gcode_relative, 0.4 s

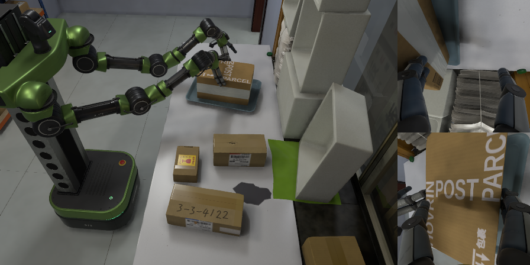R 785 283 915, 46 35 -82, -1 -92 -40, 126, tips 0 -75 146, 12 73 147, -12 74 147. L 833 478 880, 54 -19 -82, 25 97 -7, 126, tips 0 75 145, 12 -74 147, -12 -73 146. Camera 777 -1039 1845, -6 68 -73, 100 8 -1

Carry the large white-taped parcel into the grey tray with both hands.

T1 G91 G1 X-0.7 Y-2.1 Z-0.3 A0.0 B0.0 C0.0 S116.0
T2 G91 G1 X0.7 Y1.9 Z-0.1
T2 M100 (index) 0.0 -1.5 -0.4
